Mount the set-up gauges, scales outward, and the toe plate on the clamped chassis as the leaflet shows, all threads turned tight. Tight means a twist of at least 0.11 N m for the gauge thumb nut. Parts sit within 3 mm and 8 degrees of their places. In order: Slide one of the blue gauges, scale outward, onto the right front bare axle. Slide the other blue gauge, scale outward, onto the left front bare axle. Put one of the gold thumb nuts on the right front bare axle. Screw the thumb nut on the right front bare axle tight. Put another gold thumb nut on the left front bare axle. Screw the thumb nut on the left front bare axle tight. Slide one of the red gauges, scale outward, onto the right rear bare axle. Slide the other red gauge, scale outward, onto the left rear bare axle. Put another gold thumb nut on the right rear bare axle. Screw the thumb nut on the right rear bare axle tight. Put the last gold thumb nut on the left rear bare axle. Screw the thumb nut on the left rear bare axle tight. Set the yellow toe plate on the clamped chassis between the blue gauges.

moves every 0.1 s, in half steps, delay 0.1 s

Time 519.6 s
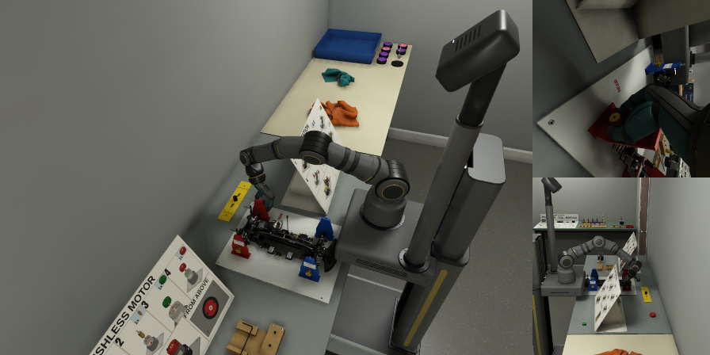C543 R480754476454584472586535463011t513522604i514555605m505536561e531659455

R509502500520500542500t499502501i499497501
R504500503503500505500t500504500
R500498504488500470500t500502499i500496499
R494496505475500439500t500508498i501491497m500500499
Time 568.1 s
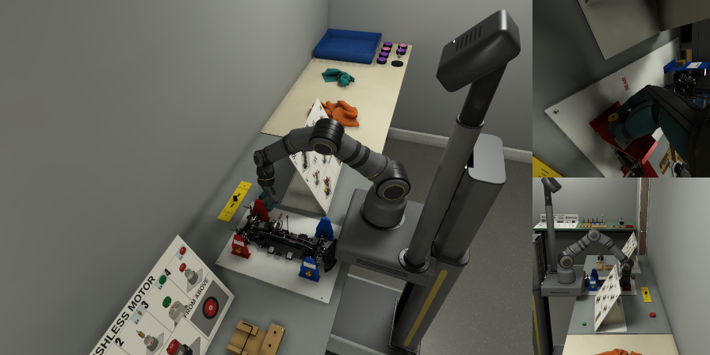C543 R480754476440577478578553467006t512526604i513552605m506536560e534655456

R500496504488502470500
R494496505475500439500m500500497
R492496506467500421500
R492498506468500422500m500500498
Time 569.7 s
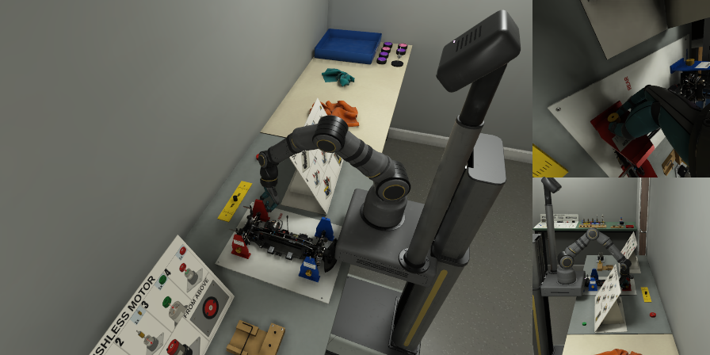C543 R480754476439577479578553467005t512527604i513551604m506536558e536653455

R492496506469500424500
R492498506469500420500i503483493m500500497
R492500506473500429500
R495502504480500454500t502512496i502490497m500500499
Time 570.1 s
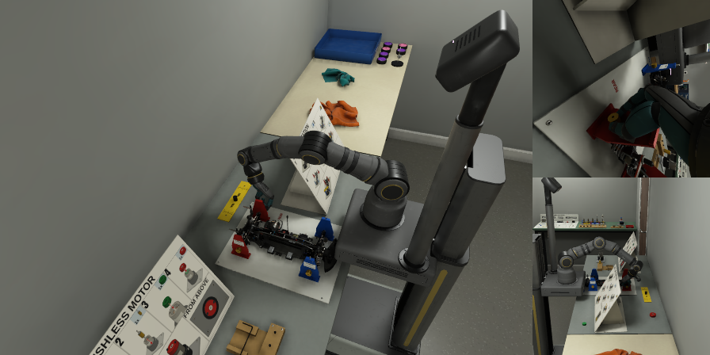C543 R479754476473590465591513462004t512527604i513552604m506536555e527668460

R501502502493500486500t500501500i500499500m500500501
R506502499506500517500t500499500i500501500
R510502498518500542500t500499500i500501500
R512502497526500559500t500499500i500501500m500500501
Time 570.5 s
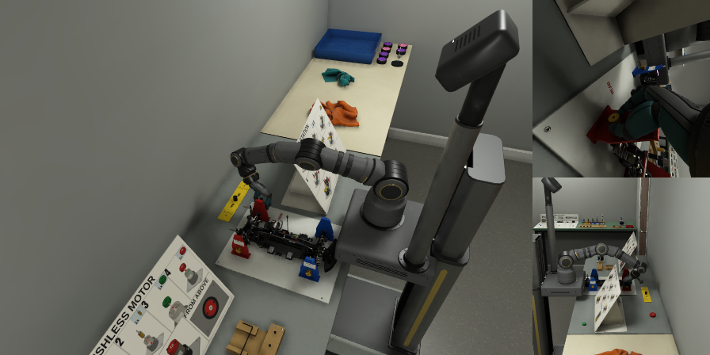C543 R479754476478590463592506461008t512525604i513554605m506536555e524679465

R514502496529500570500t501498500i500502500
R512502497530500568500t502507499i501495499m500500506
R510502498525500557500t502516495i502486496m500500504
R507502501514500529500t502523491i503480492m500501500
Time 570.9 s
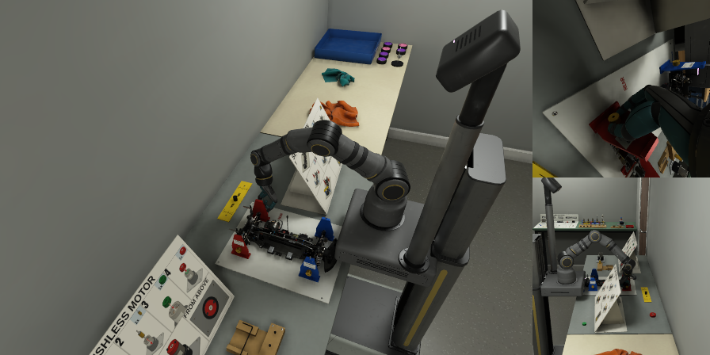C543 R480754476440577478579552467006t513526604i513553604m506536560e535654456

R504500503498502490500t502521492m500500497
R500498504481502456500t502521492i503481493
R494496507471500430500m500500497
R492496506466500419500
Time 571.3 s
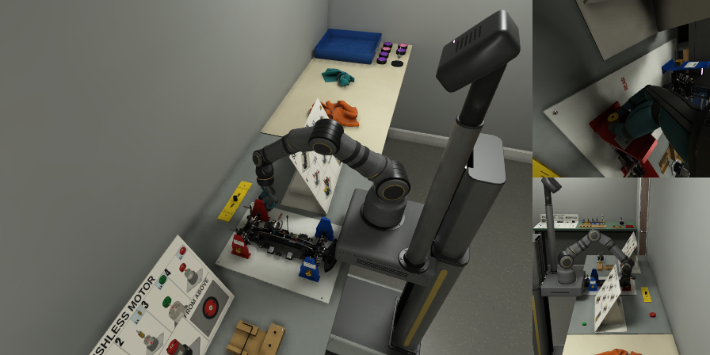C543 R480754476448582475583542464005t512527604i513551604m506536557e534655456

R492498506469500426500m500500497
R494500505478500444500t502515495i502487495m500500499
R499502503491500476500t501504499i501496499m500500501
R504502500503500507500t500499500i500501500
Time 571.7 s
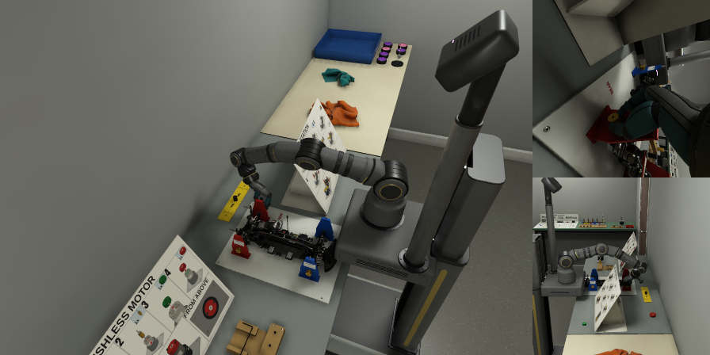C543 R479754476485590460592499461006t512527604i513552605m506537555e524681466

R510502498514500535500t500498500
R512500497522500556500t500498500i500501500
R512502497527500567500t501498500i500502500
R512502497531500570500t501504499i500497499m499500507e559386452
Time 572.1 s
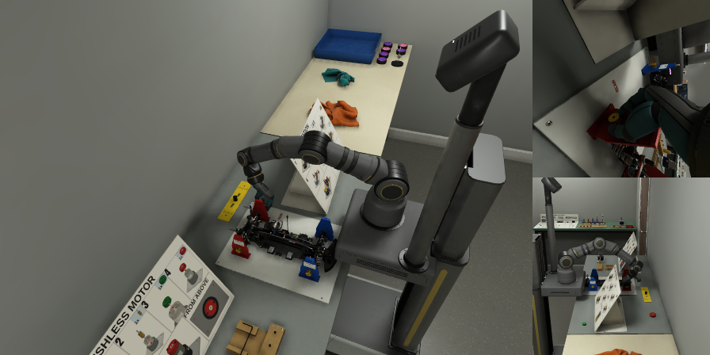C543 R480754476458586470588530463010t512524604i513555605m506537556e530663459

R511504499528500560500t502513497i502488497m499500505e552416464
R509502500519500540500t502521493i503481493m500501500
R505500502501502502500t502521492i503480492m500500497
R500498504486502467500
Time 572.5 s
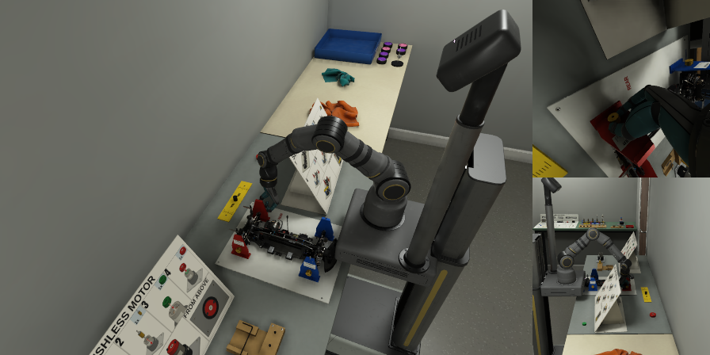C543 R480754476436574480576557468005t512527604i513552604m505537559e536652455

R494496507474500435500m500500497
R492496506467500421500t503520493i503482493
R492498506469500424500t504521492i504481492m500500497
R492502506475500437500t503518494i503484494m500500498
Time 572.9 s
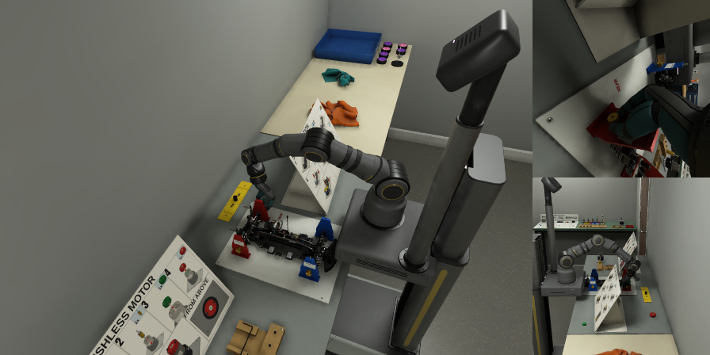C543 R480754476467588467590520462005t512527604i513551604m505537555e529664459

R497502504486500467500t501508498i500493498m500501500
R504504503499500498500t500499500i496500500m500500502
R508502498512500530500t500499500i498501500
R512502497521500550500t500498500i499501500
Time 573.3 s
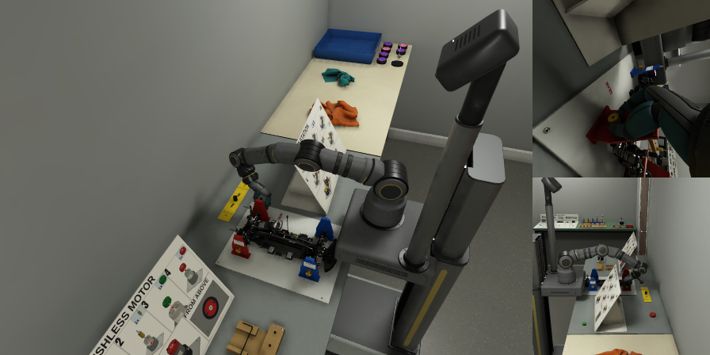C543 R480754476479590463592506461008t511525604i513553605m505537556e525676464

R512502497526500565500t501498500i500502500
R512502497529500570500t502502500i500499500m500500506
R512502497528500564500t502511497i501490497m500500505
R511504499523500549500t503519494i503482494m500500501
